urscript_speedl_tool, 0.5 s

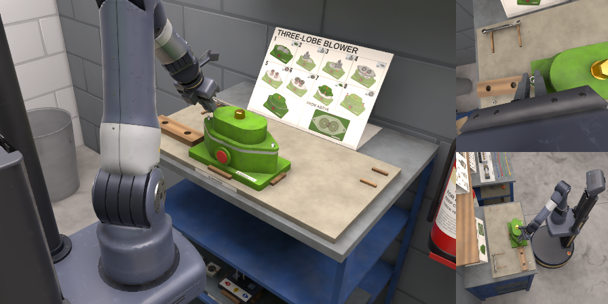R -50 531 1098, 32 82 47, 82 0 -57, 12. Base. Camera 685, 0 53 85, 100 0 0

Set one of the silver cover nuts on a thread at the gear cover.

speedl(in_tool([-0.011, 0.000, 0.011, -0.01, 0.00, 0.01]), a=5)
rq_move(255)
set_base([0.000, 0.000, 0.000])
